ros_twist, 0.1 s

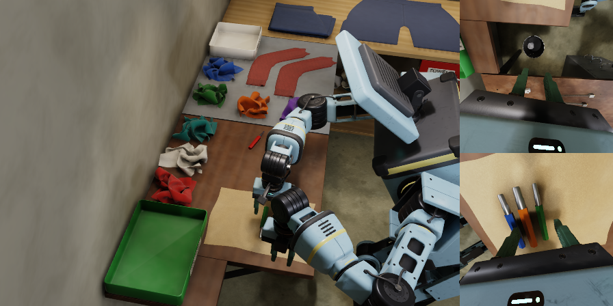R 484 118 49, 1 0 -100, 100 -1 1, 69. L 418 387 171, 0 0 -100, -98 17 0, 32. Base. Camera 399 1349 1387, 13 -74 -67, -98 -20 3

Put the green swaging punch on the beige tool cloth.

right_twist: {linear: {x: -0.042, y: 0.001, z: -0.012}, angular: {x: 0.00, y: 0.00, z: 0.00}}
right_gripper: {position: 0.095}
left_twist: {linear: {x: 0.000, y: 0.000, z: 0.000}, angular: {x: 0.00, y: 0.00, z: 0.00}}
left_gripper: {position: 0.032}
cmd_vel: {linear: {x: 0.000, y: 0.000}, angular: {z: 0.00}}
